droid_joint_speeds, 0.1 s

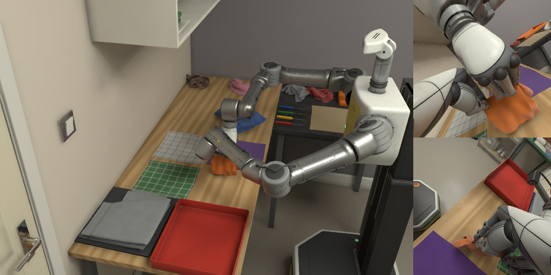R joints 84 32 -78 94 91 -72 -12, 617 12 124, -1 -40 -91, 0 91 -40, 0, tips 17 40 134, 27 52 135, 4 51 135, -11 51 131. L joints 62 38 -52 78 119 -55 -58, 698 13 124, 0 -42 -91, 0 91 -42, 0, tips 17 -42 135, 18 -58 136, 6 -55 135, -11 -52 132. Torso joints 682. Base. Camera 493 1594 1195, 13 -84 -53, -99 -15 0

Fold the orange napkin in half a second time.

[-0.05, -0.27, -0.08, -0.19, -0.13, 0.09, 0.07, 1.00, 0.000, 0.000, 0.000, 0.000, 0.000, 0.000, 0.000, 0.000, 0.000, 0.000, 0.000, 0.000, -0.13, 0.10, -0.03, -0.08, 0.15, -0.05, -0.30, 1.00, 0.000, 0.000, 0.000, 0.000, 0.000, 0.000, 0.000, 0.000, 0.000, 0.000, 0.000, 0.000, 0.041, 0.000, 0.000, 0.00]
